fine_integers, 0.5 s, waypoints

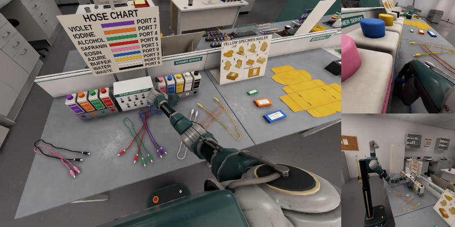R 665 -174 849, 47 -8 -88, -16 -99 1, 0, tips 12 38 105, 18 59 108, 6 45 62, -10 43 56, -22 42 51. Base. Head -15 56. Camera 119 -21 1513, 54 -14 -83, -26 -97 0
66483,-17413,84944,29899,-2357,7576,0,1240,3753,10518,1830,5867,10774,602,4490,6245,-1002,4314,5576,-2177,4175,5096,0,0,0,-2618,9784

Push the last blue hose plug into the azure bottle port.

66595,-17458,85297,29850,-2163,8377,0,2179,6186,8817,2431,3327,8765,603,4493,6238,-1015,4342,5553,-2108,4095,5182,14,12,12,-2620,9784
